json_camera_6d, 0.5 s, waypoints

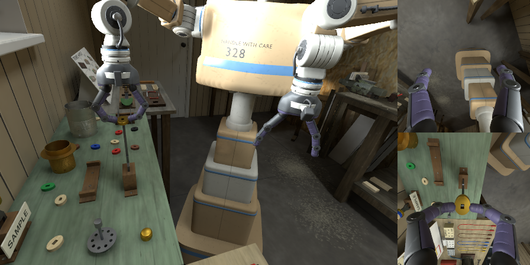R -194 -26 508, -5 90 43, 94 -10 32, 24, tips 0 -23 130, 0 17 130. L 230 38 520, -7 87 48, -97 -17 16, 126, tips 0 75 146, 0 -74 147. Base. Camera 454, 8 -87 -48
{"right": {"position": [-0.194, -0.026, 0.508], "rotation": [-0.326, -0.418, 0.848, 0.944, -0.096, 0.316], "gripper": 0.024, "thumb": [0.000, -0.023, 0.130], "index": [0.000, 0.017, 0.130]}, "left": {"position": [0.230, 0.038, 0.520], "rotation": [-0.226, 0.455, -0.862, -0.971, -0.172, 0.164], "gripper": 0.126, "thumb": [0.000, 0.075, 0.146], "index": [0.000, -0.074, 0.147]}, "base": [0.000, 0.000, 0.000]}

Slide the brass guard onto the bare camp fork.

{"right": {"position": [-0.197, 0.016, 0.529], "rotation": [-0.336, -0.184, 0.924, 0.941, -0.098, 0.323], "gripper": 0.009, "thumb": [0.000, -0.016, 0.127], "index": [0.000, 0.008, 0.126]}, "left": {"position": [0.230, 0.037, 0.520], "rotation": [-0.226, 0.454, -0.862, -0.971, -0.173, 0.163], "gripper": 0.126, "thumb": [0.000, 0.075, 0.146], "index": [0.000, -0.074, 0.147]}, "base": [0.000, 0.000, 0.000]}
